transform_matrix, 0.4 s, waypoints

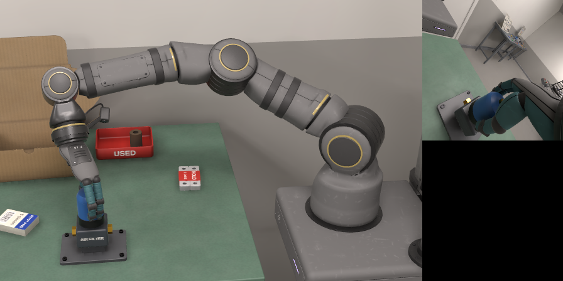R 546 40 97, 1 0 -100, -30 95 0, 51, tips 13 8 104, 20 71 105, 5 71 106. Base. Camera 461 1104 808, -11 -87 -48, -99 12 1
matrix: -0.954 -0.299 0.013 0.546 -0.299 0.954 0.001 0.040 -0.013 -0.003 -1.000 0.097; gripper: 0.051; thumb: 0.013 0.008 0.104; index: 0.020 0.071 0.105; middle: 0.005 0.071 0.106
base: 0.000 0.000 0.000

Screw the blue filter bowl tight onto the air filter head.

matrix: -0.920 -0.391 -0.004 0.544 -0.391 0.920 -0.003 0.039 0.005 -0.001 -1.000 0.096; thumb: 0.013 0.007 0.104; index: 0.020 0.071 0.106
base: 0.000 0.000 0.001
